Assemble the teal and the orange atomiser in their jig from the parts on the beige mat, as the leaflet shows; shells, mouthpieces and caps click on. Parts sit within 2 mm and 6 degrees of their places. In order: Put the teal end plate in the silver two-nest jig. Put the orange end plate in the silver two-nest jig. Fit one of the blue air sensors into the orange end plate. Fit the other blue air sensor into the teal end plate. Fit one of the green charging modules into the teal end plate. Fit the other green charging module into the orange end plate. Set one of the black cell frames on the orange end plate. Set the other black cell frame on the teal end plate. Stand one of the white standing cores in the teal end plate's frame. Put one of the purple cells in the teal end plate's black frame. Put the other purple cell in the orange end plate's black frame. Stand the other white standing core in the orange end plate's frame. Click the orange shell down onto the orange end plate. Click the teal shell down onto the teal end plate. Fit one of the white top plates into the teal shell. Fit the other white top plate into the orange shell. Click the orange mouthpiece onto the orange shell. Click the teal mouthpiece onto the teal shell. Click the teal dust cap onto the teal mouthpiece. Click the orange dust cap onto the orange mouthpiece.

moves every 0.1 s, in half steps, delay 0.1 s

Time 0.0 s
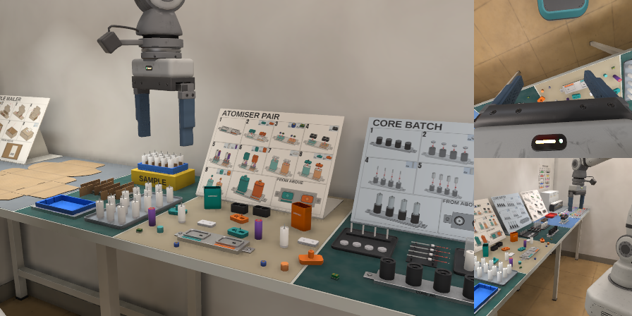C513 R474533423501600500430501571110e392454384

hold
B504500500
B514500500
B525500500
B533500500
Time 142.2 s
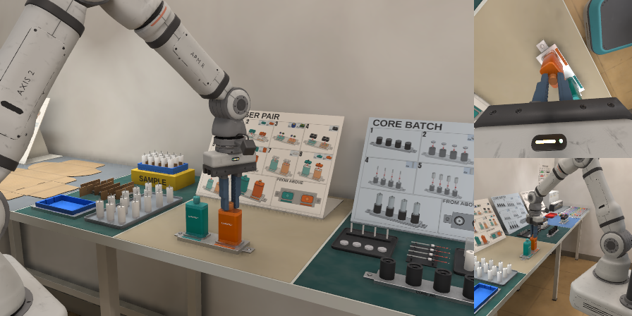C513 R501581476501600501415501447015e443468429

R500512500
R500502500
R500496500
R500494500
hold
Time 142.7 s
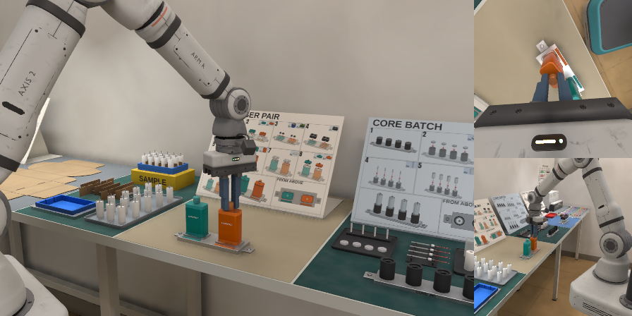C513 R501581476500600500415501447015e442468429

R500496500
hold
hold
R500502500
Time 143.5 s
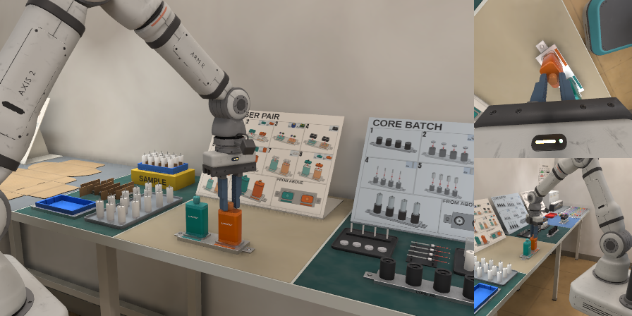C513 R501581476501600500415501447024e442468429

R500494500500500500506
R500472500
R497444500
R486416499
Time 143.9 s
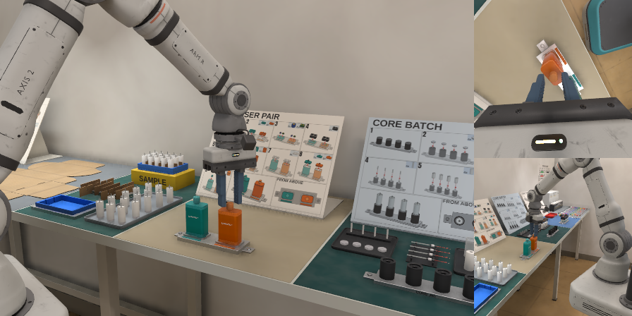C513 R501577476501600500415501447030e441467428

R469400501
R450418502
R443450502
R463480499
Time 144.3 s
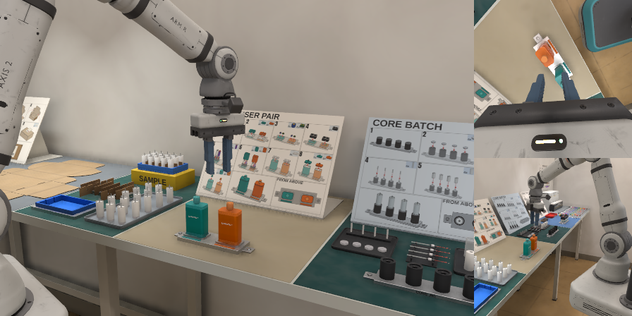C513 R493559477501600500415501447030e431461421

R488494499
R500500500
hold
hold
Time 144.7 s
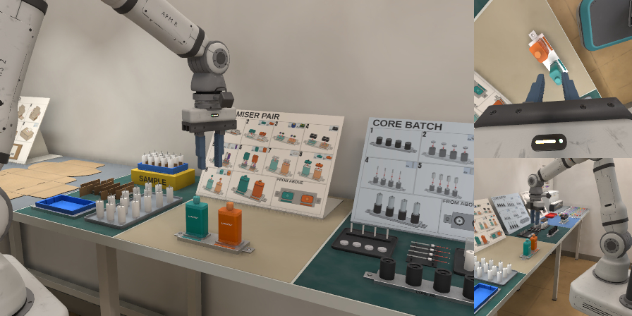C513 R490557477501600500415501447030e428460419

hold
hold
hold
hold
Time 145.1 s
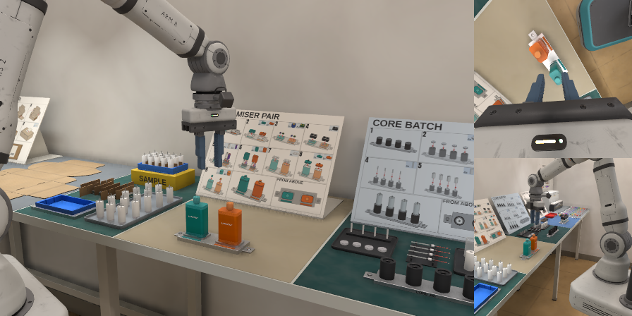C513 R490557477501600500415501447030e428460420

hold
hold
hold
hold
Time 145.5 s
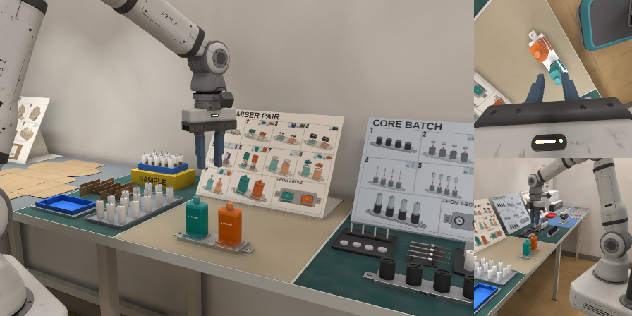C513 R490557477501600500415501447030e428460420

done
